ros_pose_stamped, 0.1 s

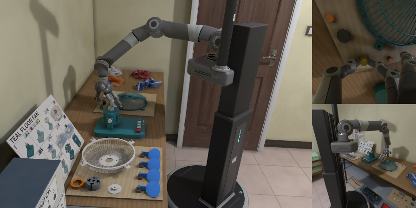R 589 422 35, -4 -1 -100, -91 -40 4, 20, tips 0 -23 175, 30 107 171, 0 20 177, -30 102 173. Base. Camera -748 1331 805, 63 -65 -42, -70 -71 6
pose: {position: {x: 0.5893, y: 0.4224, z: 0.0355}, orientation: {x: 0.837, y: -0.546, z: -0.013, w: 0.017}}
gripper: {position: 0.0196}
thumb: {thumb_x: 0.0000, thumb_y: -0.0228, thumb_z: 0.1751}
index: {index_x: 0.0303, index_y: 0.1068, index_z: 0.1708}
middle: {middle_x: 0.0000, middle_y: 0.0201, middle_z: 0.1773}
ring: {ring_x: -0.0303, ring_y: 0.1016, ring_z: 0.1733}
base: {forward: 0.0000, left: 0.0000, turn_left: 0.000}

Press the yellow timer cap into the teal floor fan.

pose: {position: {x: 0.5845, y: 0.4220, z: 0.0534}, orientation: {x: 0.839, y: -0.544, z: -0.013, w: 0.017}}
gripper: {position: 0.0047}
thumb: {thumb_x: 0.0000, thumb_y: -0.0093, thumb_z: 0.1705}
index: {index_x: 0.0303, index_y: 0.1026, index_z: 0.1726}
middle: {middle_x: 0.0000, middle_y: -0.0010, middle_z: 0.1688}
ring: {ring_x: -0.0303, ring_y: 0.0974, ring_z: 0.1749}
base: {forward: 0.0001, left: 0.0000, turn_left: 0.000}
